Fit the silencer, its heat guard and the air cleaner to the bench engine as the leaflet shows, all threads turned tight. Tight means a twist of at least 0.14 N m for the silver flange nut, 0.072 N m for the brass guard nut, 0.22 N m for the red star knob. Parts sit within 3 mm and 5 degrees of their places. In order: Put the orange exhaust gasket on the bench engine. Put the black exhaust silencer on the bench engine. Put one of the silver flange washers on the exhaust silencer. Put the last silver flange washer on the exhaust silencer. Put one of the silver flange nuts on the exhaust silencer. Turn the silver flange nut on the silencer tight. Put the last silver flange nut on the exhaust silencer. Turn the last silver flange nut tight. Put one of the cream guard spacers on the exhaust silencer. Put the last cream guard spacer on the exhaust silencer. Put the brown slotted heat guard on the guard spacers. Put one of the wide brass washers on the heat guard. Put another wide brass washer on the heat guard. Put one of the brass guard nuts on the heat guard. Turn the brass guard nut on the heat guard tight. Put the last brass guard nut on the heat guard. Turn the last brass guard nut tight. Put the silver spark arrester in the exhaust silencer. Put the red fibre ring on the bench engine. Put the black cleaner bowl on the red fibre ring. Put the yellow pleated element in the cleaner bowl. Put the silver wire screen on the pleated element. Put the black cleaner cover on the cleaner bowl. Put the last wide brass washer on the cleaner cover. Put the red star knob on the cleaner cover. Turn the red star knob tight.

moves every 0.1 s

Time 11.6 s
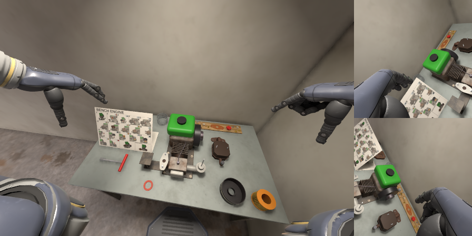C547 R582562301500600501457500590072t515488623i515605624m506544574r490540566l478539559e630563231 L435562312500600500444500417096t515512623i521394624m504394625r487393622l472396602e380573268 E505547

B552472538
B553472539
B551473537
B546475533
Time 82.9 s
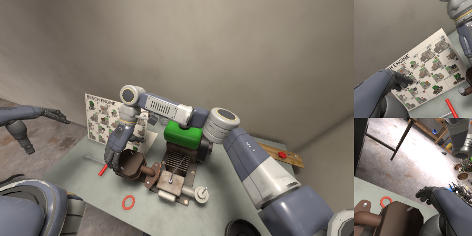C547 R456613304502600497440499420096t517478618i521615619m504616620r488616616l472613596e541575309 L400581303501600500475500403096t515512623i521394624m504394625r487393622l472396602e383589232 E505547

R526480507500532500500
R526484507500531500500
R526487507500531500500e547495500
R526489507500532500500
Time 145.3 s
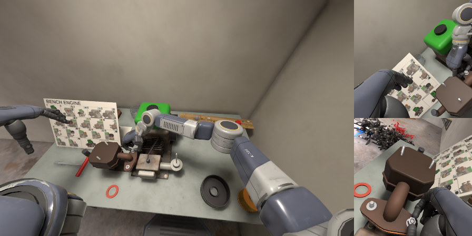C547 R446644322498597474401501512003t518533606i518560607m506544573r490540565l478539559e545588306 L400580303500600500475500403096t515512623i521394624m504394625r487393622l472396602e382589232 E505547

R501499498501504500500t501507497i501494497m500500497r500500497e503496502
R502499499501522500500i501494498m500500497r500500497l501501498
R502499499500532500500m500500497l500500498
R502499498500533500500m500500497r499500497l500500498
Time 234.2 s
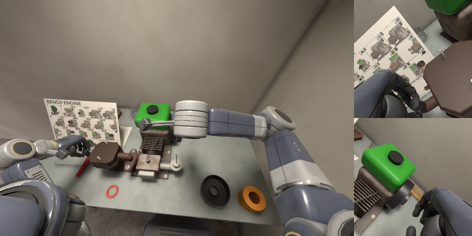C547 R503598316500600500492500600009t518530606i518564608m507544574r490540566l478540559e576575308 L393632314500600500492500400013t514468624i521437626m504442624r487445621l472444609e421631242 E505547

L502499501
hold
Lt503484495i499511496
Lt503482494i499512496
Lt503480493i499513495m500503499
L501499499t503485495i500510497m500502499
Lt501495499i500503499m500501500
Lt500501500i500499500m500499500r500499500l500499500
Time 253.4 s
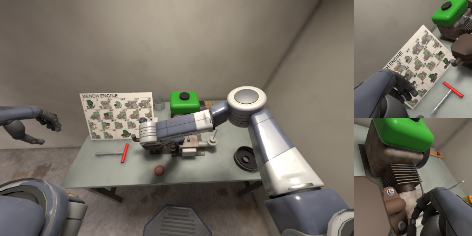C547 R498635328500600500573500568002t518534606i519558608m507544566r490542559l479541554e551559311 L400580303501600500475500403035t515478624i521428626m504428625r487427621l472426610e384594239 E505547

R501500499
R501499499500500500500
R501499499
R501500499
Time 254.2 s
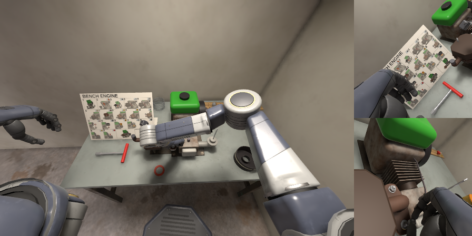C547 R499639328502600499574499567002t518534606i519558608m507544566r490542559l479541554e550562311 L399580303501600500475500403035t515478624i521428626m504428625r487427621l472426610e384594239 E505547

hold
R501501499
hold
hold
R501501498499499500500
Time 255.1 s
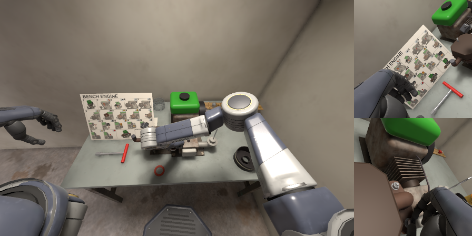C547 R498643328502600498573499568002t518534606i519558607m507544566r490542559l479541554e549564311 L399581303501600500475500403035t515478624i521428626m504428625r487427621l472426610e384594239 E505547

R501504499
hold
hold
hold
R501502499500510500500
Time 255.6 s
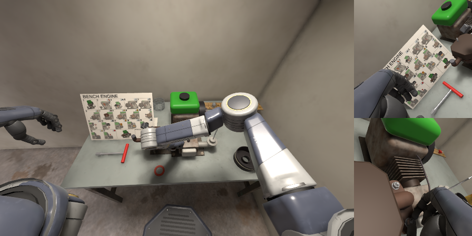C547 R498644328502600499574499568002t518534606i519558607m507544566r490542559l479541554e549564311 L399581303501600500475500403035t515478624i521428626m504428625r487427621l472426610e384594239 E505547

R501502499500519500500
R501502498500522500500e486509498
R501502498500523500500
R501502499500524500500
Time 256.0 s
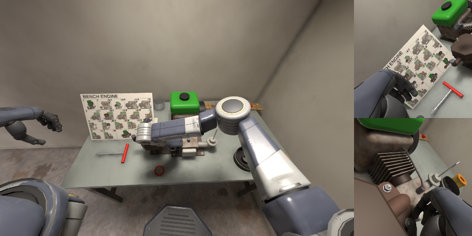C547 R498644328502600498591499542002t517534606i519558607m507544566r490542559l479541554e545568311 L399581303501600500475500403035t515478624i521428626m504428625r487427621l472426610e384594239 E505547

R501502499499522500500t501502500i500497499
R501502499499513500500t500501500i500499500
R501502499500505500500t500499500i500501500
Rt500497500i500502500
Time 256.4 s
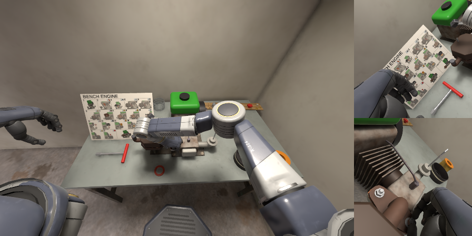C547 R498644327501600497598499522002t517534605i519558607m507544566r490542559l479541554e543571310 L400581303501600500475500403035t515478624i521428626m504428625r487427621l472426610e384594239 E505547

Ri500503500
hold
hold
hold
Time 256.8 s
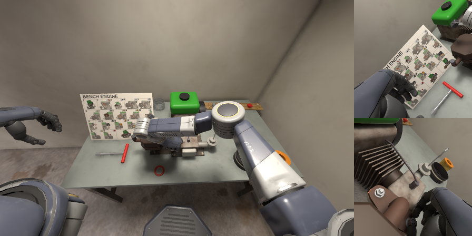C547 R498645327501600497598499522006t517531606i519561607m507544566r490542559l479541554e542571310 L400581303501600500475500403035t515478624i521428626m504428625r487427621l472426610e384594239 E505547

R501499498505486503500e510491502
R502499499509471506500i499501500m500500503r500500502l500500502
R503499499506460505500m500500506e525481505
R502499499502453501500t501504501i500497501m499500508r500498507l500498506
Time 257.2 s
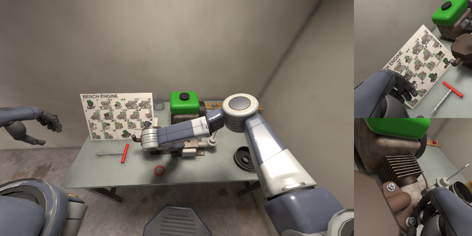C547 R498644328495600505582502557007t517531606i518562607m507544569r490542560l478541555e550565311 L400581303501600500475500403035t515478624i521428626m504428625r487427621l472426610e384594239 E505547

R501498500501455499500e525482501
R500498500501462500500
R501500499500476500500t500501499i500498498r500500501l501500500
R501500499500494500500t500503498i501496497m500500497r500501498l501501498e505496500
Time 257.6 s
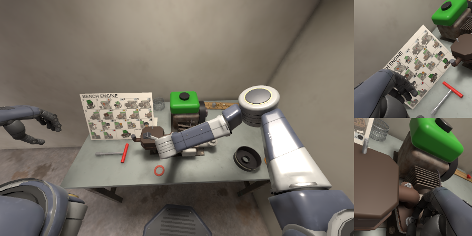C547 R498644328494600502539500592003t518534607i518560609m506544574r490540566l479539560e560559311 L399581303501600500475500403035t515478624i521428626m504428625r487427621l472426610e383594239 E505547

R500500499500517500500t500504497i501495496r500500497
R499500498500536500500t500501499i500498499m500500497r500500497l501500497e474515501
R499500498499545501500t500503499i500497499m500500497r500500497l500500497
R500499498499548502500t501504499i501496499m500500497r500500497e474518498
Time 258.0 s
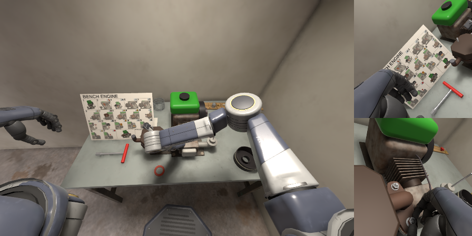C547 R498644328494600504580502560002t517534606i518559607m506544570r490540562l479539556e552565311 L399581303501600500475500403035t515478624i521428626m504428625r487427621l472426610e384594239 E505547

R501499498498545504500i501495498m500500497r500500497l500500498
R501499498497538506500i501496498
R501500499498526506500t500501499i500499499m500500501r500500501l501500500
R501500499500512503500t500499500i500501500m500500502l500500501
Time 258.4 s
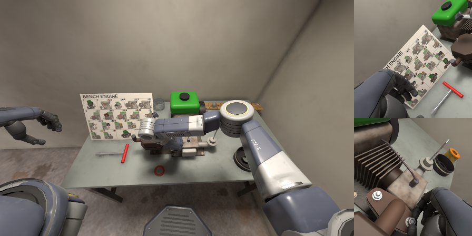C547 R498644327489599505598510515003t517534606i519559607m506544568r491540561l479539555e549571311 L400581303501600500475500403035t515478624i521428626m504428625r487427621l472426610e384594239 E505547

R501500499501487497500t500498500i499503500e497493500
R501500500502464492500t500498500
R502500500503453494500e508482502
R502499500502450497500t501503500i500497500m500500505r499500505l500500504
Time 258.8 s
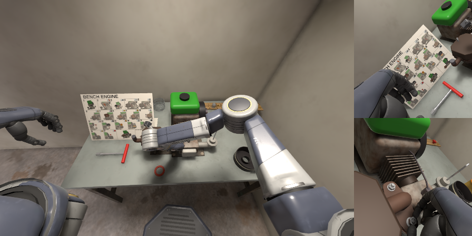C547 R498645328495600504577501564006t517532606i518562607m506544570r491540562l479539556e550566311 L400582303501600500475500403035t515478624i521428626m504428625r487427621l472426610e384595239 E505547

R502499500501454499500t501503499i500498499m500500504r499500504e525481501
R502499500501462500500t501503500i500498500m500500504r500500504
R501499499500477500500t500501499m500500501r500500501
R500499499500494500500t501503499i501496499m500500498r500501498l501500498
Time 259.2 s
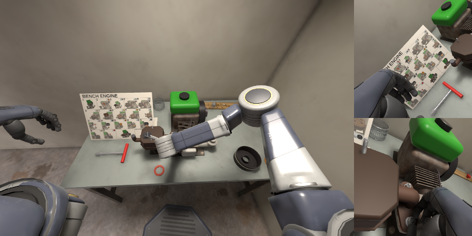C547 R498644328494600502540500592003t518534606i518560608m506543574r490540566l478539559e560559311 L399580303501600500475500403035t515478624i521428626m504428625r487427621l472426610e383594239 E505547

R500500499500516501500t500506497i501494497m500500497r500500497e487506501
R499500498500535501500t501503499i501496498m500500497r500500497l501500497
R499500498500546501500t501504498i501496498m500500497r500500497l501500497e470518500
R500500498499549501500t502505498i501495498m500500497r500500497
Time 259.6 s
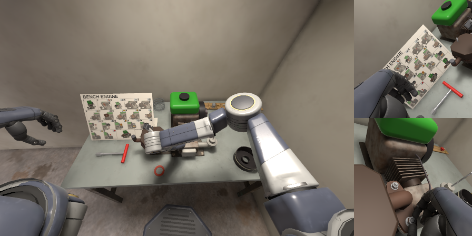C547 R498645328494600505575501567002t517535606i519559607m506543570r490540563l479539556e552564312 L399582303501600500475500403035t515478624i521428626m504428625r487427621l472426610e384595239 E505547

R500499499497545504500t502506497m500500497r500500497l500500498e485517498
R501499499497538507500t501504498i500496498
R502500499498527506500t500501499i500499499m500500501r500500501l500500501
R502500499499513502500t500499500i500501500m500500502
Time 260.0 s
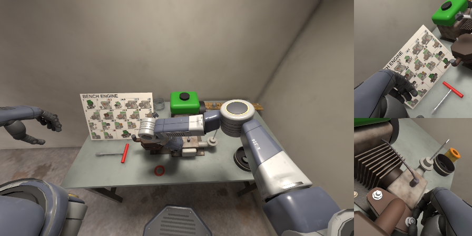C547 R498644327489599505598510515001t516534605i518558607m506543568r490540561l479539555e549570311 L400581303501600500475500403035t515478624i521428626m504428625r487427621l472426610e384594239 E505547

R502500500501488497500t500498500i500503500
R502500500503465493500e499486501
R502500500503453493500
R502500500502450496500t501499501i500497501m500500505r500500504l500500504e520479503
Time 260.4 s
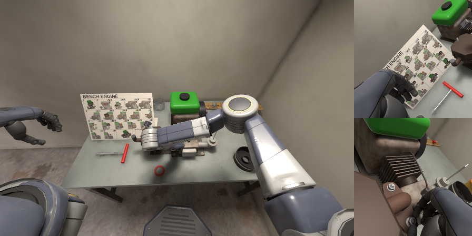C547 R498644328495600505582502557005t516533605i518561607m506543570r490540562l479539556e550566311 L400581303501600500475500403035t515478624i521428626m504428625r487427621l472426610e384594239 E505547

R502499500501454499500t502502500i500498500m500500504l500500503
R501499499500462500500t501505499i500496499m500500501r500501501l500500501e526483500
R501499499500477500500t501508497i501494497m500500497r500500497l500500497
R500499499500494500500i501494497l501500497
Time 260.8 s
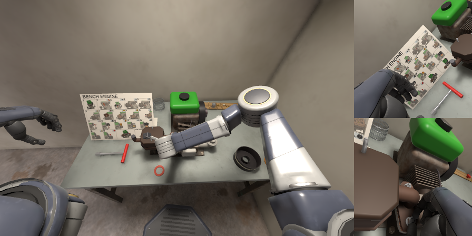C547 R498644328494600502539501592001t518535605i518559607m506543571r490540563l479539557e560559311 L399581303501600500475500403035t515478624i521428626m504428625r487427621l472426610e383594239 E505547

R500499499500516501500t500506498i501494497m500500497r500500497
R499500499501535501500i501493497m500500497r500500497l501501498e475515501
R500500498500546501500t501507497m500500497l500501498
R500500498498549502500m500500497r500500497l500500498e474519498
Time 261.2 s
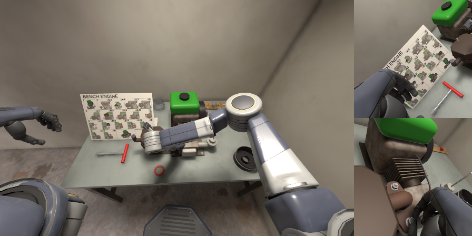C547 R498644328494600505581502559001t517535606i518559608m506543568r491540560l479540554e552565312 L399581303501600500475500403035t515478624i521428626m504428625r487427621l472426610e384594239 E505547

R500500498497544504500m500500497r500501497l500500498
R501500499497537506500t501505497i501495497m500500498r500500498
R502500499498527506500t500502499i500498499m500500501r500500501l500501500
R502500499499516504500t500499500i500501500m500500502l500500501
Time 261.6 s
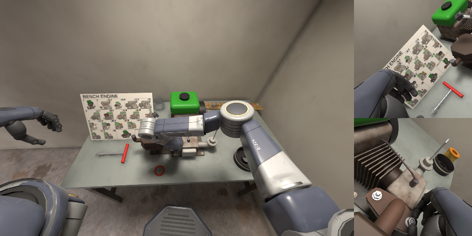C547 R498644327489599505598510514002t516534606i518558607m506543566r491540559l479540553e549571311 L400581303501600500475500403035t515478624i521428626m504428625r487427621l472426610e384594239 E505547

R501500499500507501500t500498500i499503500
Rt500497501
hold
Rt501499500i500501500
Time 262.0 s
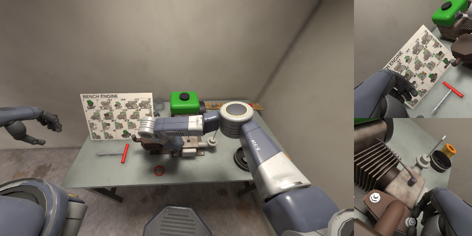C547 R498644327489599506599510510006t516531607i518561607m506543567r491540559l479540554e549572311 L400581303501600500475500403035t515478624i521428626m504428625r487427621l472426610e384594239 E505547

R501499499500497500500e498494501
R501499499501480496500t500500499
R501499500503461492500
R501500500503452494500e509482501
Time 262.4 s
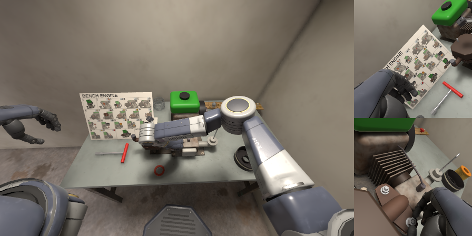C547 R498643327493600505592504540006t517532606i518562607m506543567r491540559l479540554e549567311 L400580303501600500475500403035t515478624i521428626m504428625r487427621l472426610e383593239 E505547

R502500500502451497500t501504500i500496500m500500507r499500507l500499506
R502500500502454499500t501501500i500499500r499500506e525481501 Le501500499
R502500499501461500500t501504499i500496499m500500503r500501503l500500503
R501498500500477500500t501506497i501494497m500500497r500501498l501501498
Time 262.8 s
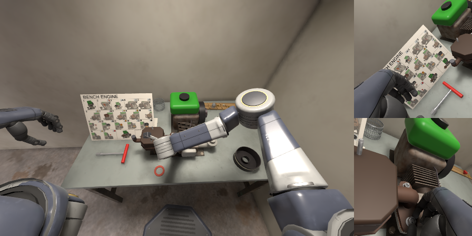C547 R498645328494600503541500591002t517534606i518560607m507543573r490540564l478539559e559561311 L399582303501600500475500403035t515478624i521428626m504428625r487427621l472426610e384595238 E505547

R500499499500495500500i501495497m500500497r500500497
R500500498500517500500m500500497r500500497l501501498e486505500 Le499500500
R499500498500535501500t501506498i501494498m500500497r500500497l500500498
R499499499499545501500i501494498m500500497l500500498e471520499
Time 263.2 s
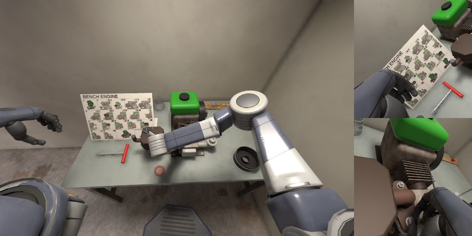C547 R498645328494600504568501573001t517535605i518559607m507543568r490540561l479540555e555563312 L399581303501600500475500403035t515478624i521428626m504428625r487427621l472426610e384594238 E505547

R500499499498548502500m500500497r500500497l500500498
R500500499498545504500t501507497i501493497m500500497l500501498e484516498
R501500499498539506500t501506497i501494497m500500498l500500499
R501500499498527506500t500502499i500498499m500500501r500500501
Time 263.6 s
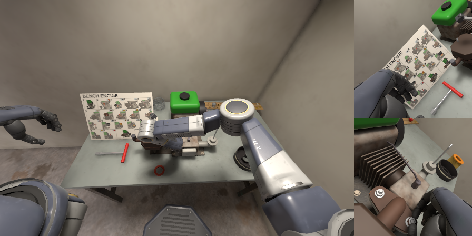C547 R498644327490599505598508520001t517535606i518559607m507543565r490540559l478541553e549569311 L400581303501600500475500403035t515478624i521428626m504428625r487427621l472426610e384594239 E505547

R502500500499512503500t500499500i500501500l500499501
R502500500501488497500t500498500i500503500
R502500500503465492500t500498500e499485501
R502500500503453493500
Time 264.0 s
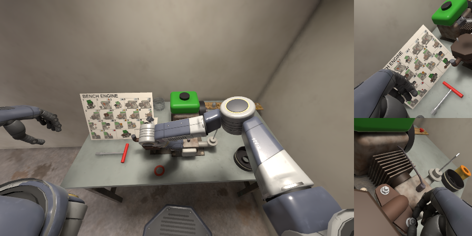C547 R498644328494600505588502548005t517532606i518561607m507543567r490540560l478540554e549568311 L400581303501600500475500403035t515478624i521428626m504428625r487427621l472426610e384594238 E505547

R502500500502450497500t501500500i500497500m500500507r500500506l501499505e520480502
R502499500501454499500t501503499i500498499
R502499499500461500500t501506498i500496498m500501503r500501502l501500502e527483500
R501499499500477500500t501508497i501494497m500500497r500500497l500501498
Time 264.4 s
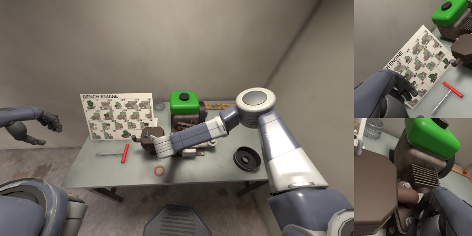C547 R499645328494600502541501591002t518535605i518559607m507543572r490541564l479539558e559561311 L399582303501600500475500403035t515478624i521428626m504428625r487427621l472426610e384595238 E505547

R500499499500494500500r500500497l501500497
R499500499500516500500m500500497r500500497l501500498
R499500499500536501500t501506497i501494497m500500497r500500497l500501498e474516501
R499500499500546501500t501507497m500500497l500500498
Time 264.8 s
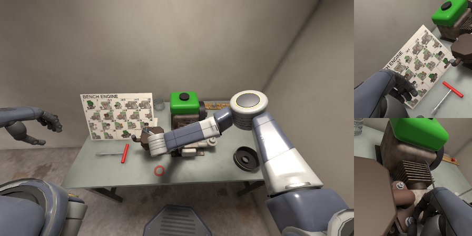C547 R498644328494600504568501573002t517535606i518559607m507543568r491540560l479540555e555562312 L399581303501600500475500403035t515478624i521428626m504428625r487427621l472426610e384594239 E505547

R499500499499548502500m500500497r500500497l500500498e474520498
R500500499498545505500m500500497l500501498
R501500499497539507500t502505498i501495498l500500499
R501500500498527505500t501502499i500498499m500500501r500500501e498508499
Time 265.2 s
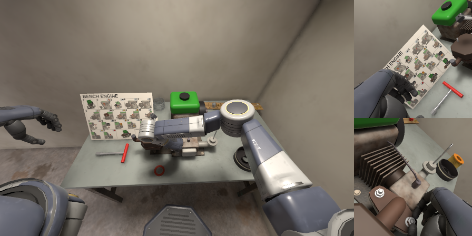C547 R498644327490599505597509520002t516534606i518559606m507543565r491540558l479540553e549570311 L399581303501600500475500403035t515478624i521428626m504428625r487427621l472426610e384594239 E505547

R502500500499513502500t500499499i500501500l500499501
R501500500501488497500t500498500i499503500
R502500500503465493500
R502500500503453494500i500502500e510482502
